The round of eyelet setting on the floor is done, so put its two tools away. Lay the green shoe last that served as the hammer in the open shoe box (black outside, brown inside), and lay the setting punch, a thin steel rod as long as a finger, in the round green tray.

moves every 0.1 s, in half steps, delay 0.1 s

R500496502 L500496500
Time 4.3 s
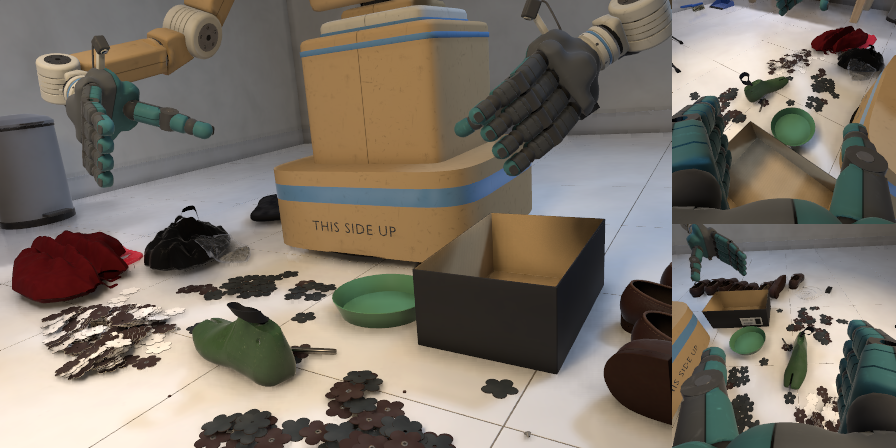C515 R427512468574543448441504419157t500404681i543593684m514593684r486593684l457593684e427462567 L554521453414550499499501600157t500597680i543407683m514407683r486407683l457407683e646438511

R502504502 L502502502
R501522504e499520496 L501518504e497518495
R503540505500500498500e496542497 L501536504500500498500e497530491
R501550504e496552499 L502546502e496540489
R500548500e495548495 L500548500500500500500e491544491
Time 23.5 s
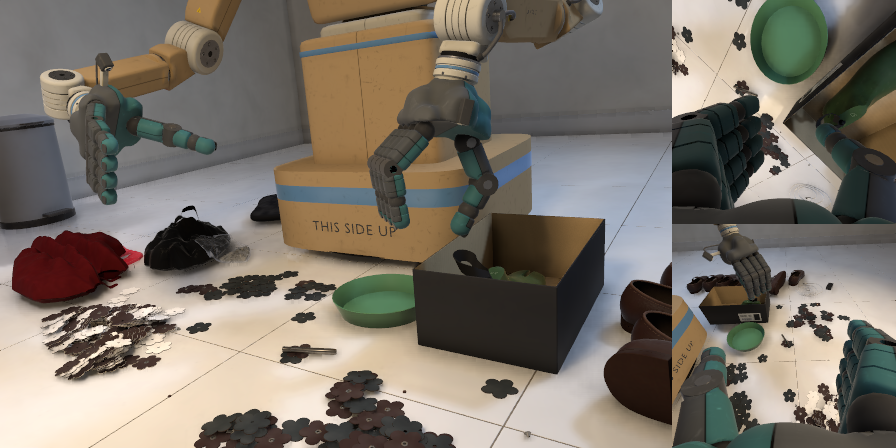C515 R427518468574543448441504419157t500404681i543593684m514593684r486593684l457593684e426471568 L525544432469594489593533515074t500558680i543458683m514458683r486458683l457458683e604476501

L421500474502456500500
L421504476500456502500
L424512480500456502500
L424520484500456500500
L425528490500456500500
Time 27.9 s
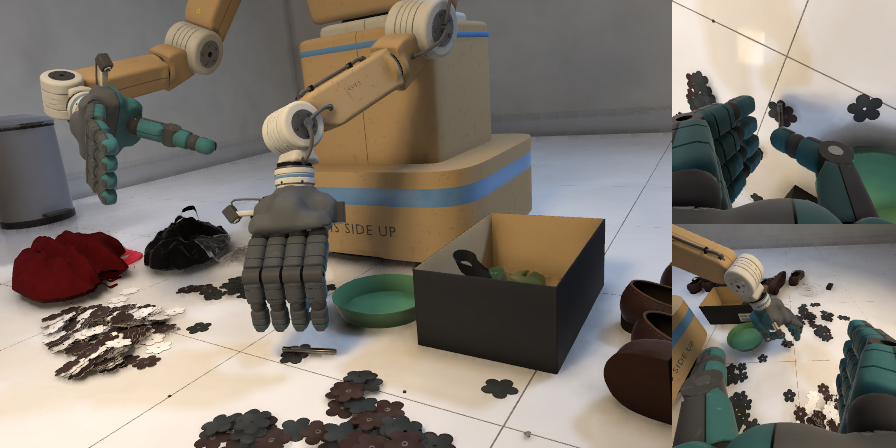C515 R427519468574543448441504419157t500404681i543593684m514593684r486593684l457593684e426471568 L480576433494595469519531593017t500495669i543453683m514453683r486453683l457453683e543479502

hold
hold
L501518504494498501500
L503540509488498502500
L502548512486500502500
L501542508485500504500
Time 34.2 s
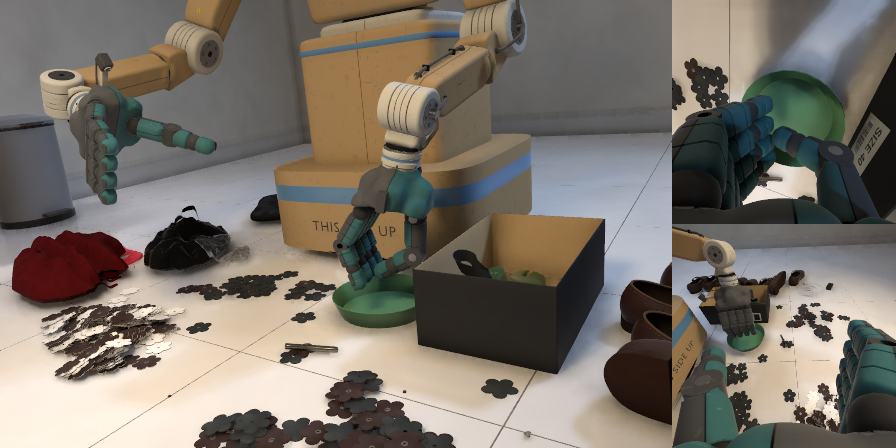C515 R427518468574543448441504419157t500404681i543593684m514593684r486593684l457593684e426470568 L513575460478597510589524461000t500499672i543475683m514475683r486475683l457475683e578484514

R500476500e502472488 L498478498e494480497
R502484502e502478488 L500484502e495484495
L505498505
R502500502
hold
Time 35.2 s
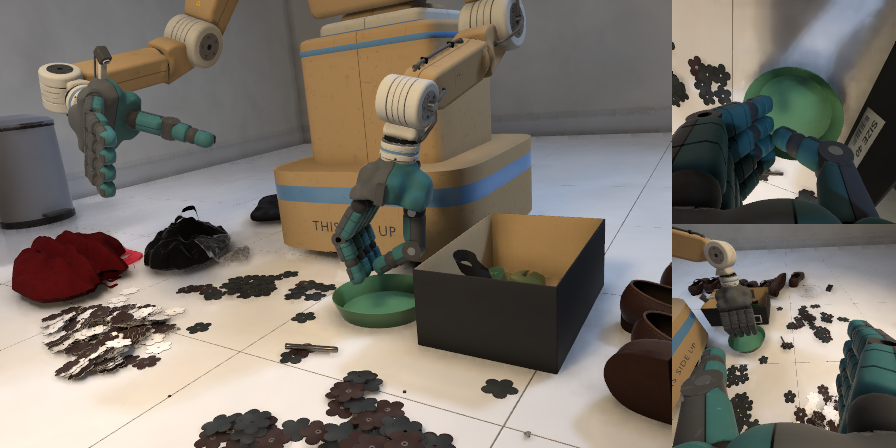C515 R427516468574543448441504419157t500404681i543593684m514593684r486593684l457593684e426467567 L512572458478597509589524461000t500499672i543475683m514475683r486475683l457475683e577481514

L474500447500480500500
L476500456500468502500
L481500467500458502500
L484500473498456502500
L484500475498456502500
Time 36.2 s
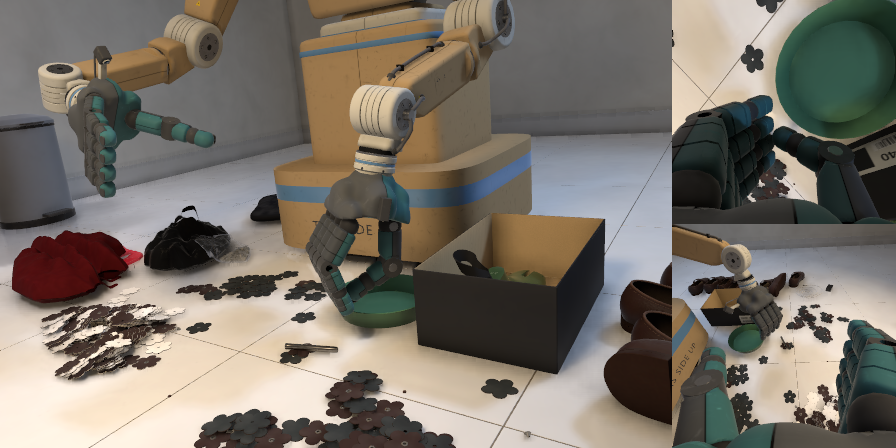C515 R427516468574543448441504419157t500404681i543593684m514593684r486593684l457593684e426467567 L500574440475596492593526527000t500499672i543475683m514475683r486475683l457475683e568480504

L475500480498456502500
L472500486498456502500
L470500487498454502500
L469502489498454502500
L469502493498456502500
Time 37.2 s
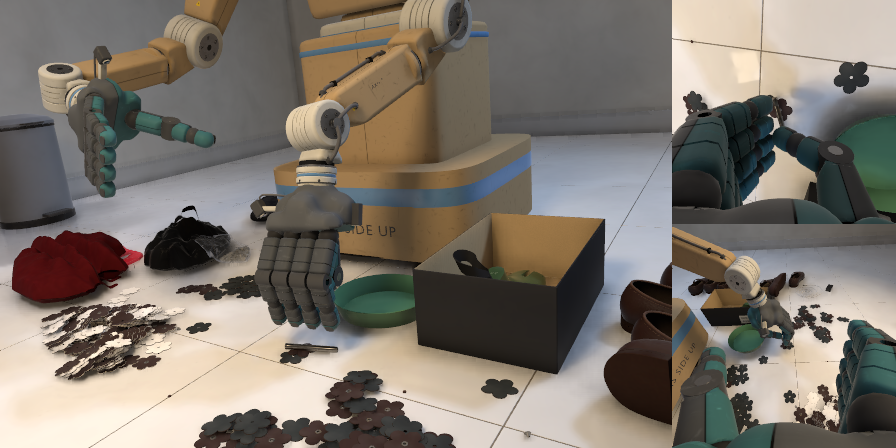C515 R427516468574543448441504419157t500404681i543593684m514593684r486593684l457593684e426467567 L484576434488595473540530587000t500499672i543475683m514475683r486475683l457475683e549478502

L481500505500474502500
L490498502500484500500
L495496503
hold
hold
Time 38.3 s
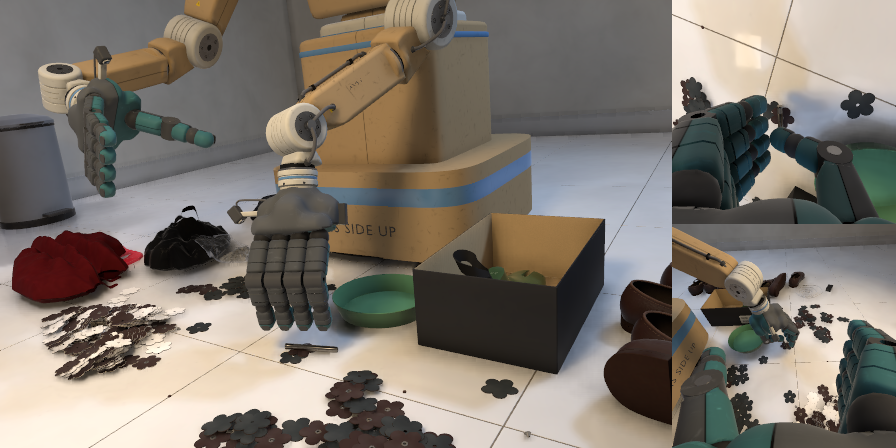C515 R427516468574543448441504419157t500404681i543593684m514593684r486593684l457593684e426467568 L480577435493595471524530592002t500495670i543467684m514467684r486467684l457467684e542476501

Li500491500m500491500r500491500l500491500
Li500491500m500491500r500491500l500491500
Li500492500m500492500r500492500l500492500
Li500494500m500494500r500494500l500494500
hold
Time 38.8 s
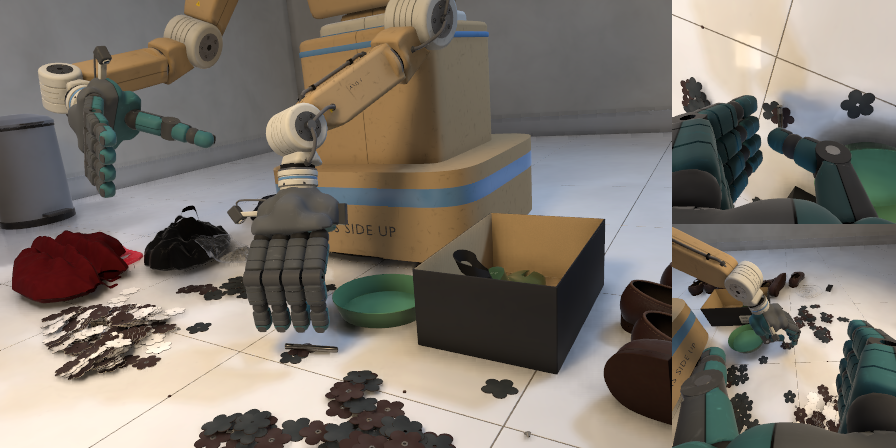C515 R427516468574543448441504419157t500404681i543593684m514593684r486593684l457593684e426467567 L480577435493595471524530592013t500493668i543454684m514454684r486454684l457454684e542476501

hold
hold
L510516503493500503500
L519534507485500504500
L521544511483500505500
L509540509485502506500
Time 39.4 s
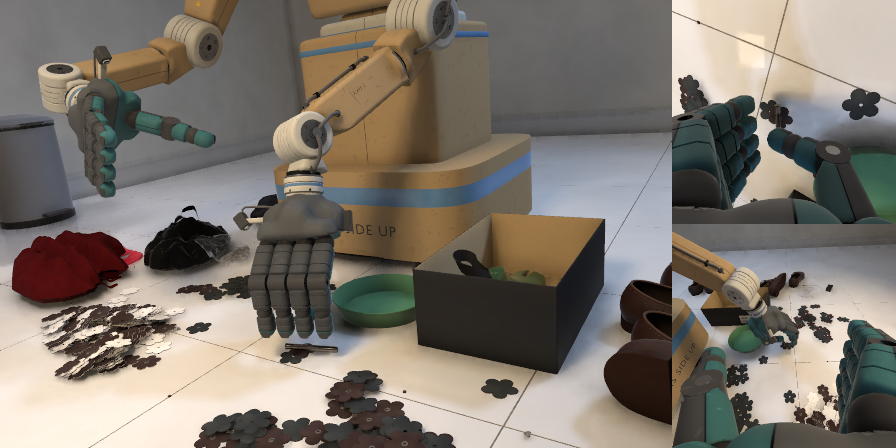C515 R427516468574543448441504419157t500404681i543593684m514593684r486593684l457593684e426467567 L482581435492594466524535591015t500493668i543452684m514452684r486452684l457452684e543476503

L504530503487502504500
L499516496491500503500
L501512496
L502510498
L504506503
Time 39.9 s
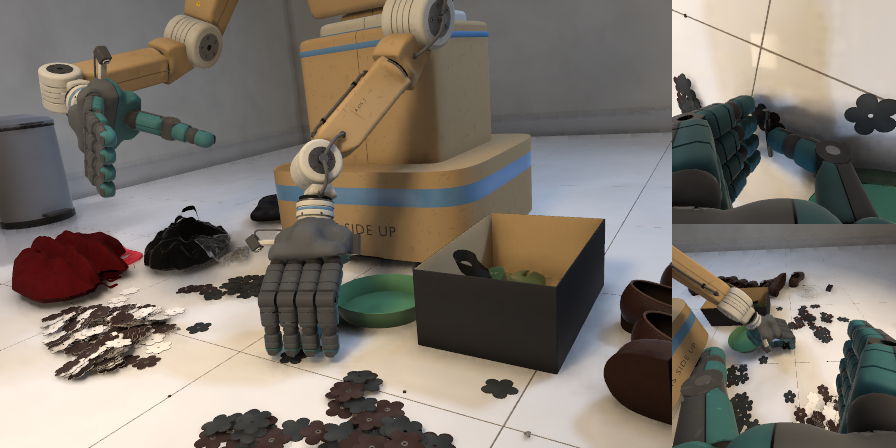C515 R427516468574543448441504419157t500404681i543593684m514593684r486593684l457593684e426467567 L483589435489590457523544587014t500492668i543452684m514452684r486452684l457452684e541475501

hold
Lt500505504
Lt500508506
Lt500510508
Lt500513509
Lt500514509
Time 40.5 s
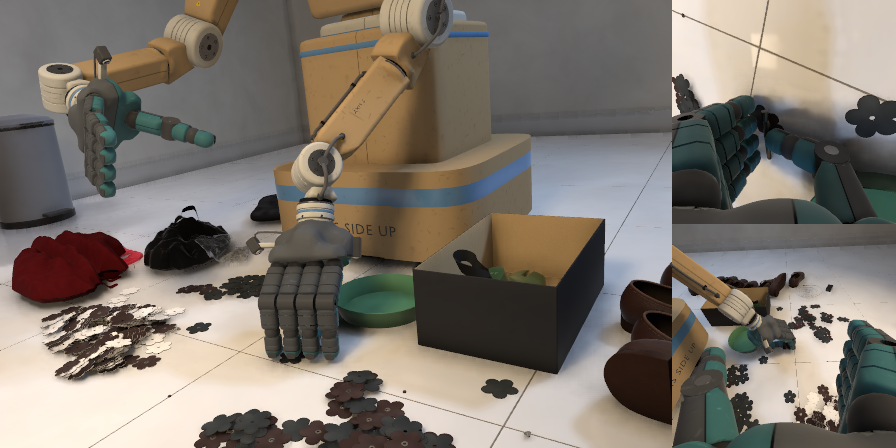C515 R427516468574543448441504419157t500404681i543593684m514593684r486593684l457593684e426467567 L483590435488590457523544587012t500490667i543452684m514452684r486452684l457452684e540475500

Lt500515509
Lt500515509i500510500m500510500r500510500l500510500
Lt500515508i500508500m500508500r500508500l500508500
L505506505t500514507i500508500m500508500r500508500l500508500
Lt500513507i500508500m500508500r500508500l500508500
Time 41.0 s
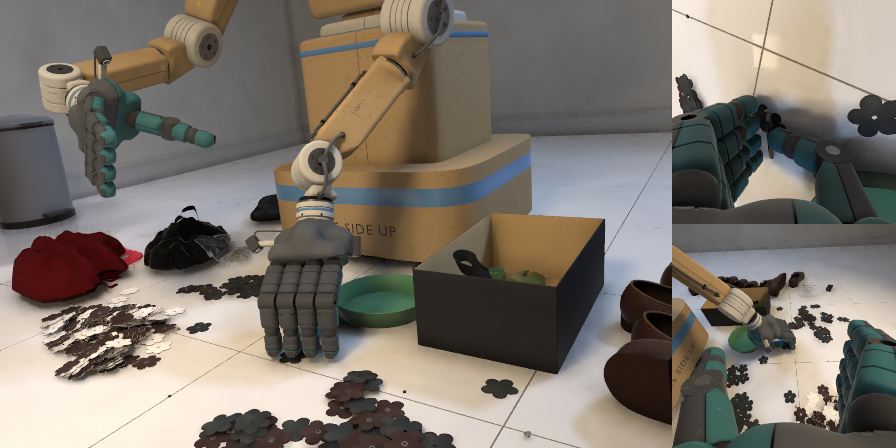C515 R427516468574543448441504419157t500404681i543593684m514593684r486593684l457593684e426467567 L482589435488589457523545586009t500493668i543458684m514458684r486458684l457458684e541475500

Lt500512506i500508500m500508500r500508500l500508500
Lt500510506i500508500m500508500r500508500l500508500
Lt500509506i500508500m500508500r500508500l500508500
Lt500507506i500508500m500508500r500508500l500508500
Lt500505506i500508500m500508500r500508500l500508500
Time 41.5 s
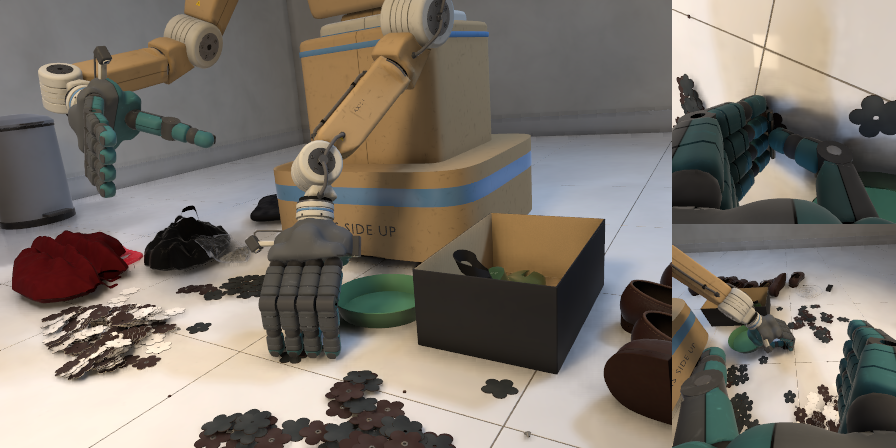C515 R427516468574543448441504419157t500404681i543593684m514593684r486593684l457593684e426467567 L482589434488589456523545586001t500494668i543468684m514468684r486468684l457468684e541475500

Lt500502505i500509499m500509499r500509499l500509499
Lt500500503i500511497m500511497r500511497l500511497
Lt500499502i500512497m500512497r500512497l500512497
hold
Lt500499497i500504498m500504498r500504498l500504498
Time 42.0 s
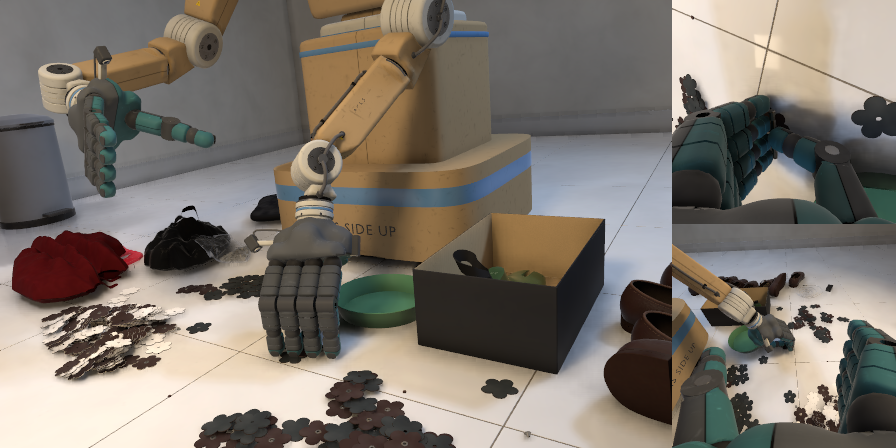C515 R427516468574543448441504419157t500404681i543593684m514593684r486593684l457593684e426467567 L482588434487589456522546586000t500493670i543472685m514472685r486472685l457472685e541475500

Lt500499498i500505498m500505498r500505498l500505498
Li500506498m500506498r500506498
Li500509497m500509497r500509497l500509497
L508506511i500503499m500503499r500503499l500503499
L508498511
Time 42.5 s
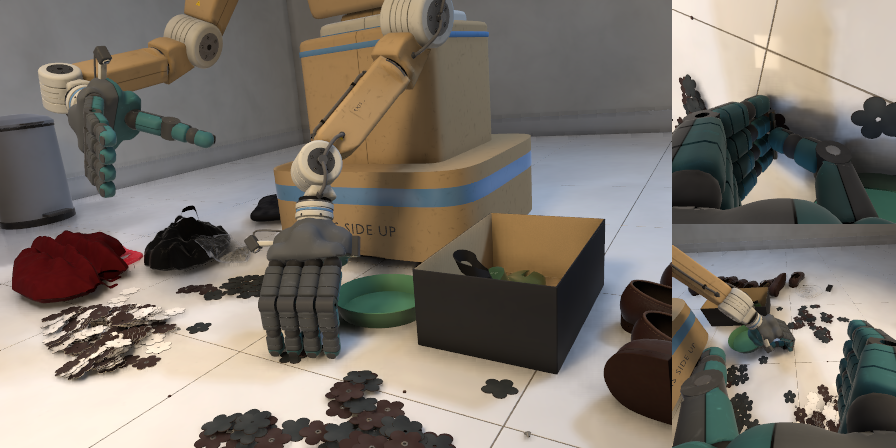C515 R427516468574543448441504419157t500404681i543593684m514593684r486593684l457593684e426467567 L482589434487589456522546586000t500494669i543472684m514472684r486472684l457472684e541475500

L509490509m500502500r500502500l500502500
L504480503
L499472494
L496468485
L497472481
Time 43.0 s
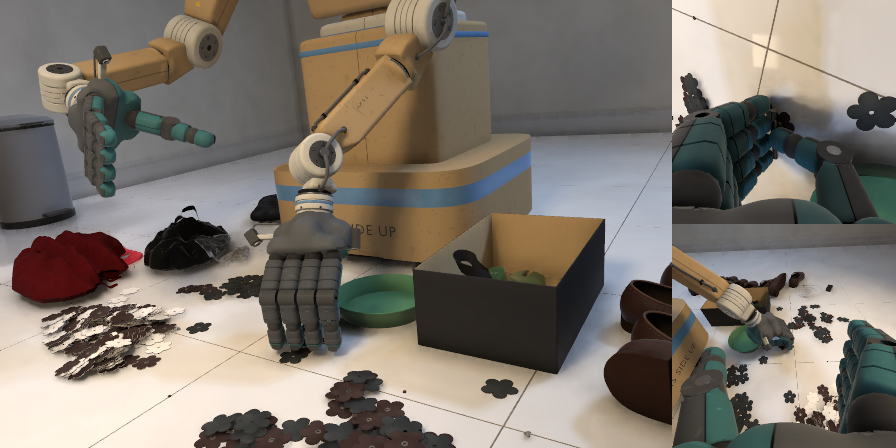C515 R427515468574543448441504419157t500404681i543593684m514593684r486593684l457593684e426467567 L483585435488590457523544587000t500494669i543472684m514472684r486472684l457472684e543476504

L496476483
L498482490
hold
hold
hold
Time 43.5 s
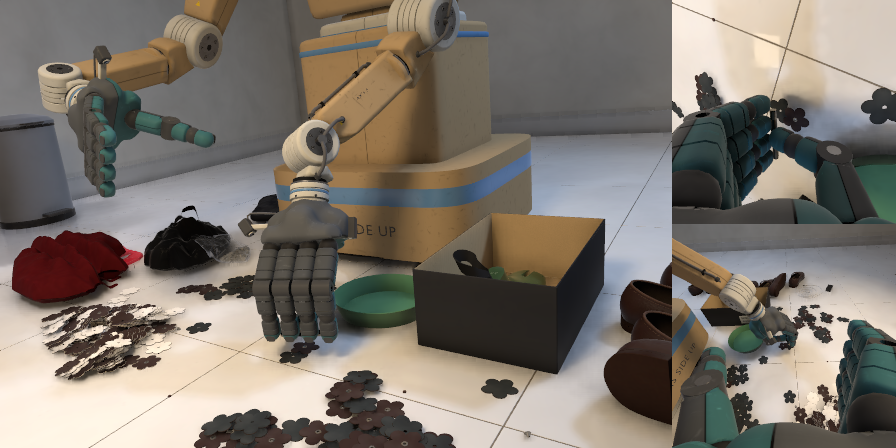C515 R427516468574543448441504419157t500404681i543593684m514593684r486593684l457593684e426467567 L482581431489590458523544587000t500495670i543472684m514472684r486472684l457472684e544476503

L504490501504508501500
L508484503508516499500
L513480508513524496500
L514480512515532494500
L516478513515536492500
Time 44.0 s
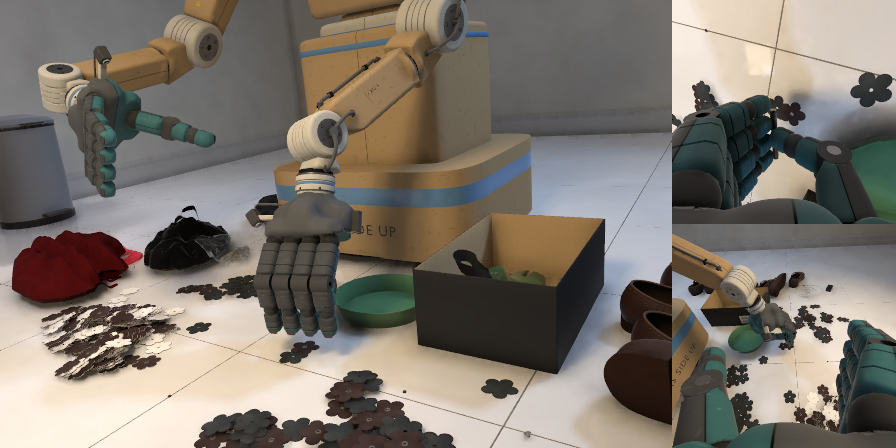C515 R427516468574543448441504419157t500404681i543593684m514593684r486593684l457593684e426467567 L484578432485593466536537585000t500495670i543472684m514472684r486472684l457472684e548477504

L520480513515538492500
L522482515513538494500
L526486518509540493500
L527490520505540495500
L528494518502540498500
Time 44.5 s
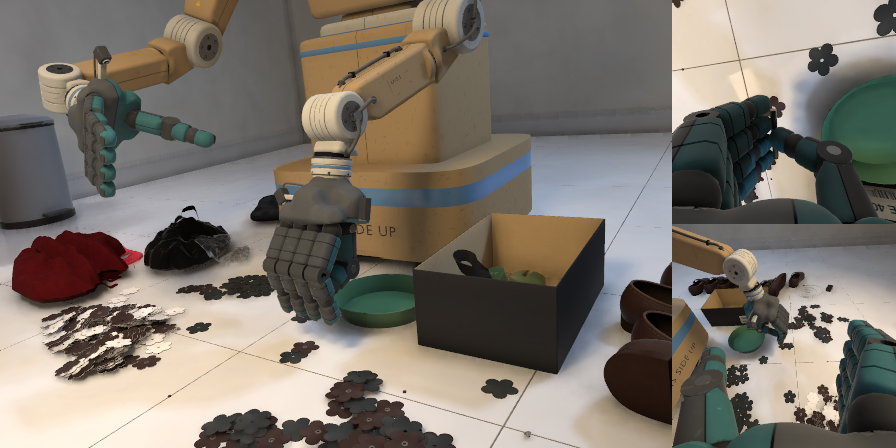C515 R427516468574543448441504419157t500404681i543593684m514593684r486593684l457593684e426467567 L489574437482597481567526569000t500495670i543472684m514472684r486472684l457472684e555479504

L530496519502540500500
L530498519502540500500
L527498520500540500500
L527498520500540500500
L527498522500538500500
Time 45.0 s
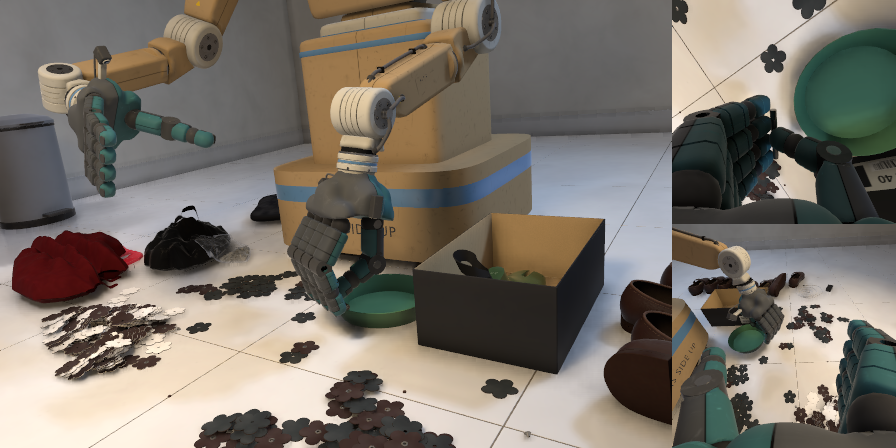C515 R427516468574543448441504419157t500404681i543593684m514593684r486593684l457593684e426467567 L496574442477597489589525539000t500495670i543472684m514472684r486472684l457472684e563480507

L525498520500540500500
L525500522502540500500
L523500522502540500500
L525500524500540500500
L523500524500540500500
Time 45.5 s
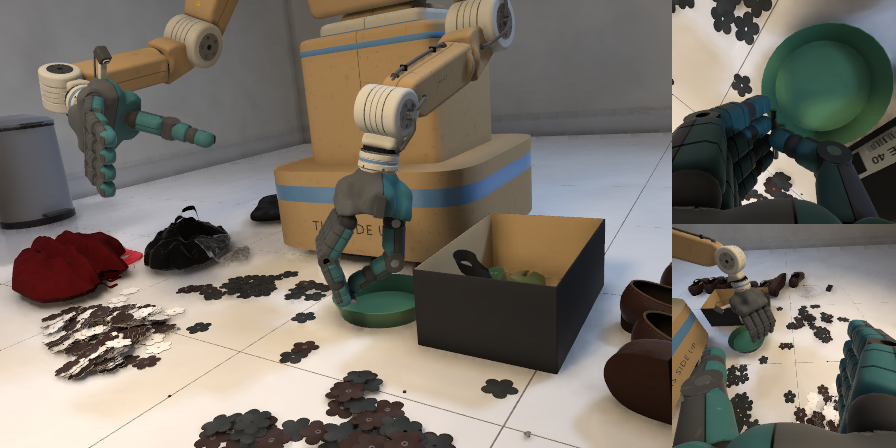C515 R427516468574543448441504419157t500404681i543593684m514593684r486593684l457593684e426467567 L503574448475597499597525503000t500495670i543472684m514472684r486472684l457472684e570481508

L523500524500540500500
L523498524500538500500
L523500524502538500500
L521500523502536500500
L524500528500522500500
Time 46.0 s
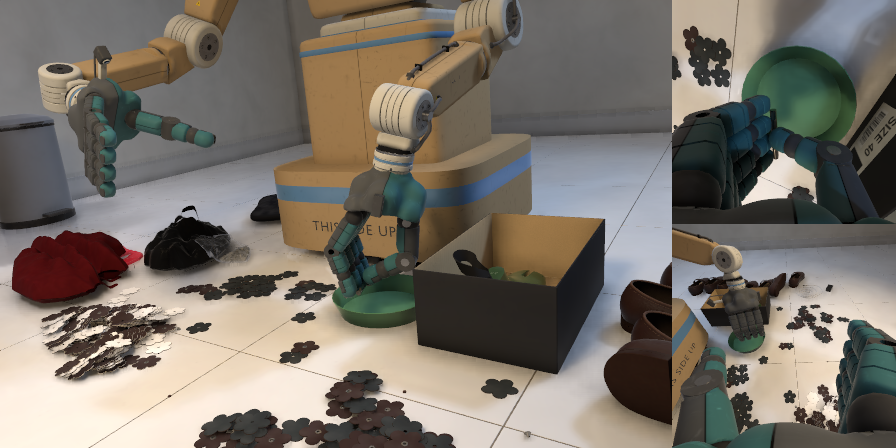C515 R427516468574543448441504419157t500404681i543593684m514593684r486593684l457593684e426467567 L509575455477597508591525467000t500495670i543472684m514472684r486472684l457472684e574481510

L525500532500510500500
L517500521
hold
hold
L500514500
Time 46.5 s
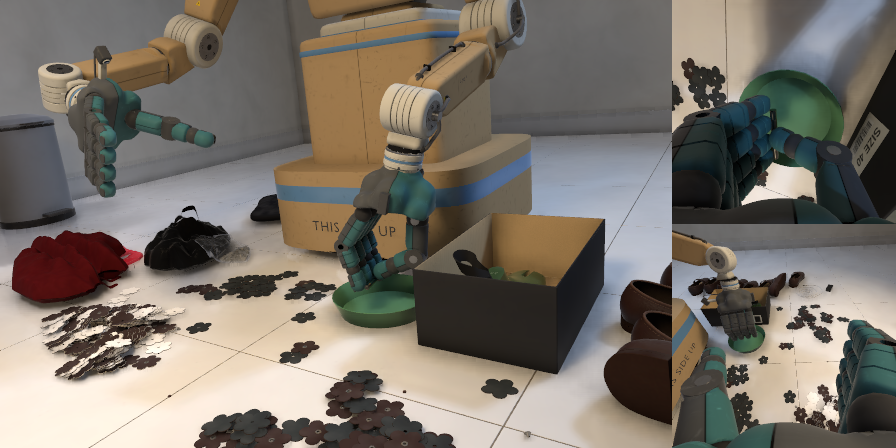C515 R427516468574543448441504419157t500404681i543593684m514593684r486593684l457593684e426467567 L513575460477597509589524460000t500495670i543472684m514472684r486472684l457472684e577481514

L500532502
L500538502
L500534500
L500526498500500500500
L502520500
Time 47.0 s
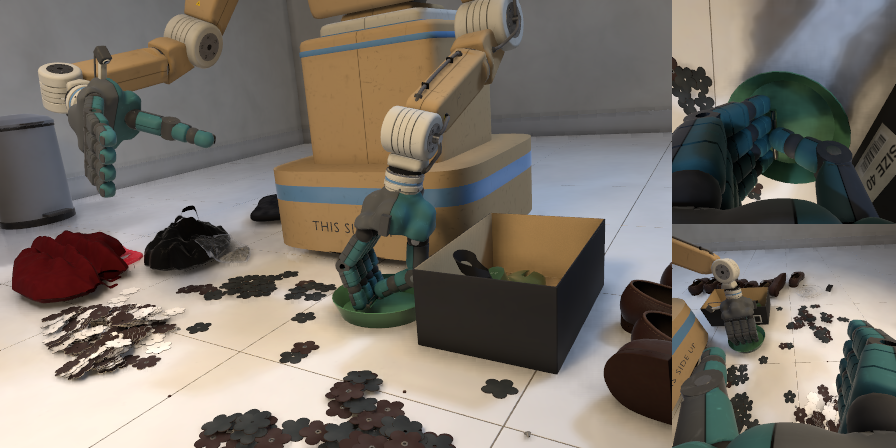C515 R427516468574543448441504419157t500404681i543593684m514593684r486593684l457593684e426467567 L513584460478597510589524461000t500495670i543472684m514472684r486472684l457472684e575481511

L500510500
hold
hold
hold
Lt500501500i500497500m500497500r500497500l500497500
Lt500501500i500498500m500498500r500498500l500498500
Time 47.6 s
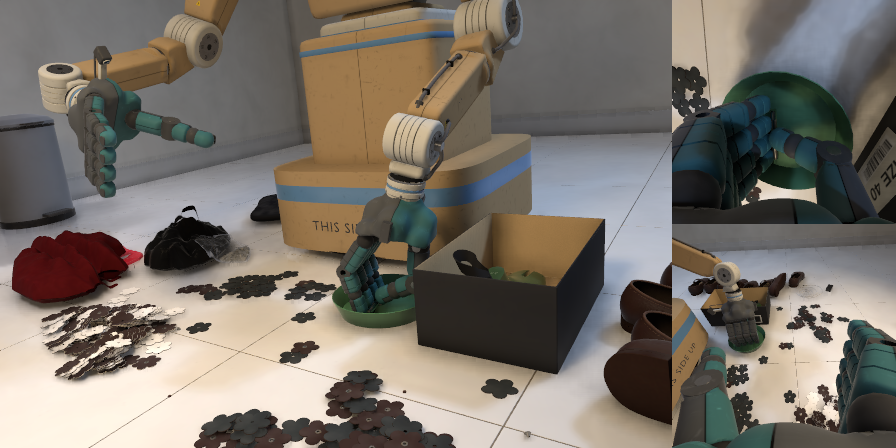C515 R427516468574543448441504419157t500404681i543593684m514593684r486593684l457593684e426467567 L513586460477597510588525460000t500495670i543472684m514472684r486472684l457472684e574481509

Lt500499500
Lt500499500i500498500m500498500r500498500l500498500
hold
Li500498500m500498500r500498500l500498500
Li500497500m500497500r500497500l500497500
Li500497500m500497500r500497500l500497500
Li500496501m500496501r500496501l500496501
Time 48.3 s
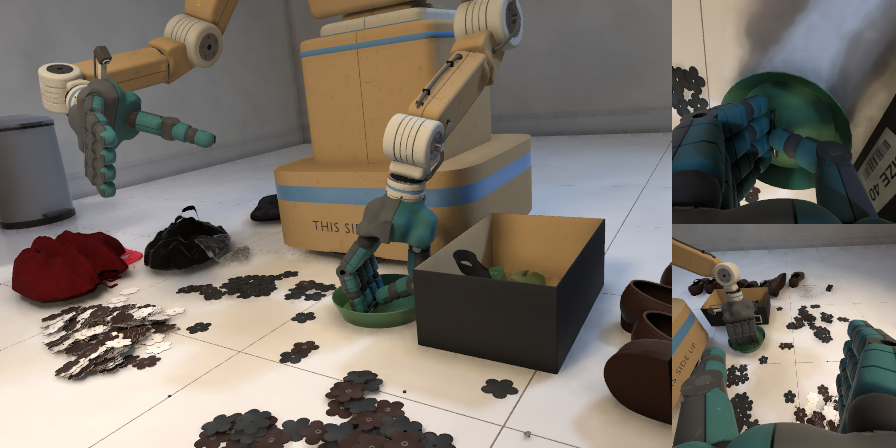C515 R427516468574543448441504419157t500404681i543593684m514593684r486593684l457593684e426467567 L513586459477597509589525461000t500495670i543469684m514469684r486469684l457469684e574481509

Li500495501m500495501r500495501l500495501
Li500495501m500495501r500495501l500495501
hold
L500496502i500497500m500497500r500497500l500497500
L500478502
L500456502i500500499m500500499r500500499l500500499
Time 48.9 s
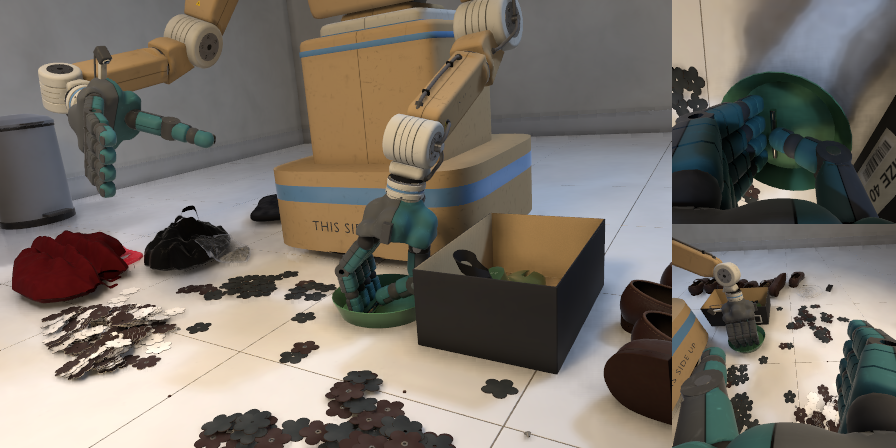C515 R427516468574543448441504419157t500404681i543593684m514593684r486593684l457593684e426467567 L513586460477597510589525461006t500495670i543463685m514463685r486463685l457463685e574481509

L500430500
L502414500502498500500
L503406496505494509500
L509412495507490519500i500499500m500499500r500499500l500499500
L515420492510488526500
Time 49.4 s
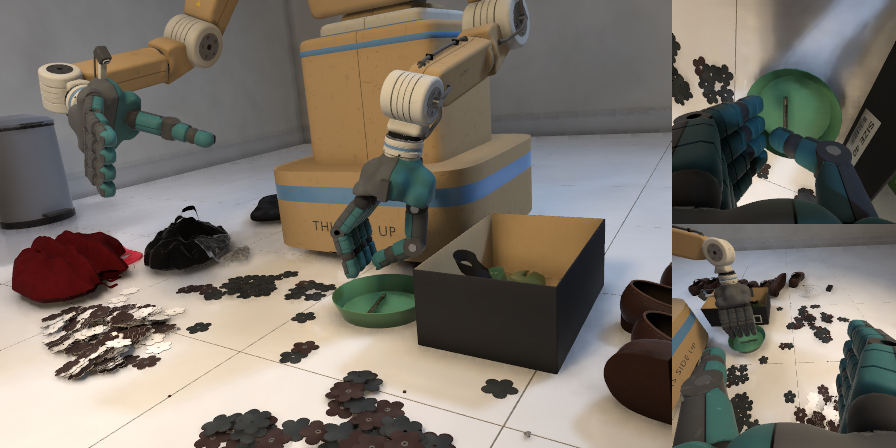C515 R427516468574543448441504419157t500404681i543593684m514593684r486593684l457593684e426467567 L513568459475596510589527463006t500494670i543463684m514463684r486463684l457463684e580480515

L518424489512486530500
L520428487511486532500
L520434489510488530500
L516446490509490524500
L511460494507492517500
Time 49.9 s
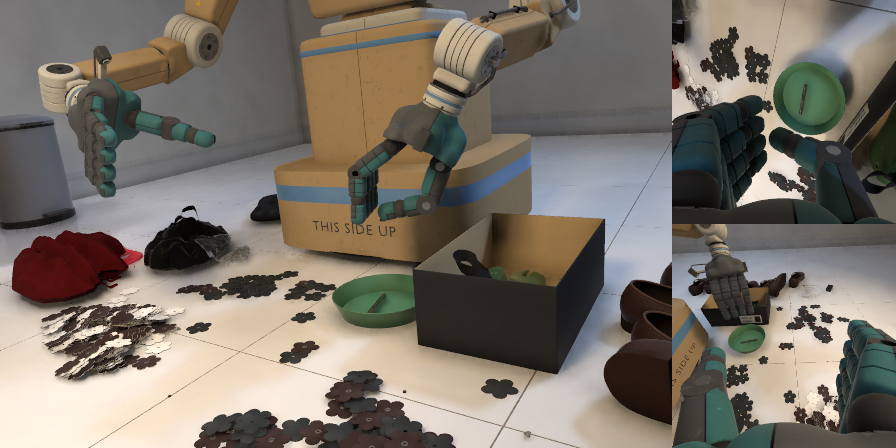C515 R427516468574543448441504419157t500404681i543593684m514593684r486593684l457593684e426467567 L518548457450586513582552476006t500494670i543462684m514462684r486462684l457462684e602475511

L507478497
hold
L500496500500500502500
hold
hold
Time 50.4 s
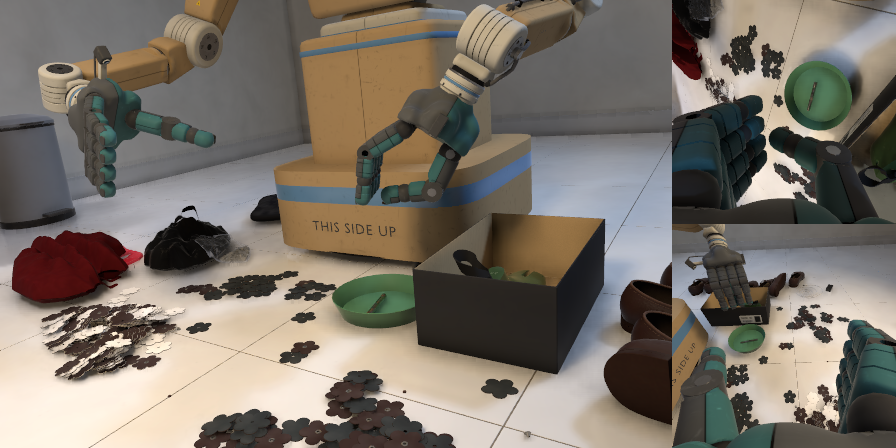C515 R427516468574543448441504419157t500404681i543593684m514593684r486593684l457593684e426467567 L519543456443581514579559481006t500494670i543462684m514462684r486462684l457462684e608472509

hold
hold
hold
hold
hold
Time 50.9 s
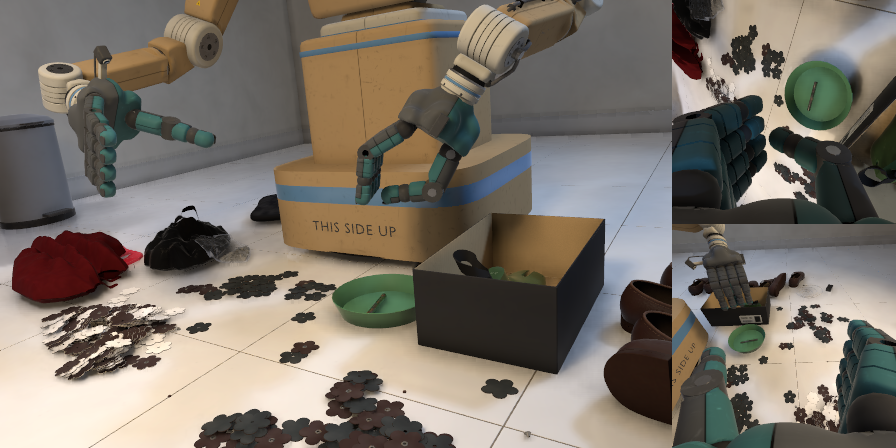C515 R427516468574543448441504419157t500404681i543593684m514593684r486593684l457593684e426467567 L519543456443581514578559481006t500494670i543462684m514462684r486462684l457462684e608472509

hold
hold
hold
hold
hold
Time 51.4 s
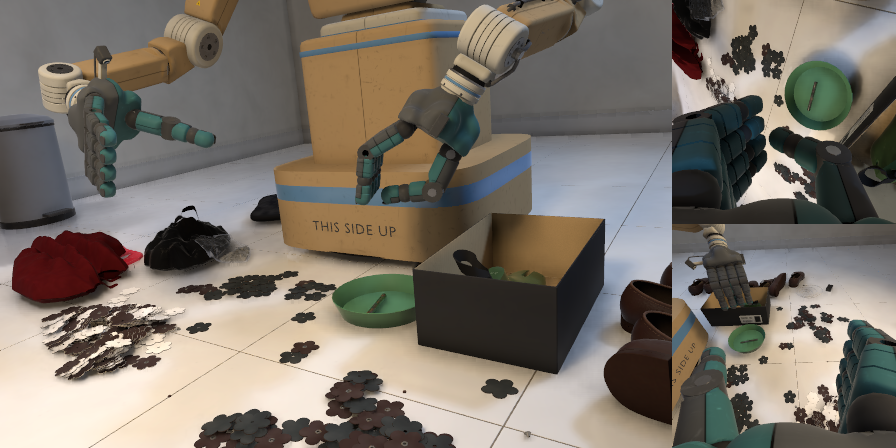C515 R427516468574543448441504419157t500404681i543593684m514593684r486593684l457593684e426467567 L519543456443581514578559481006t500494670i543462684m514462684r486462684l457462684e608472509

done
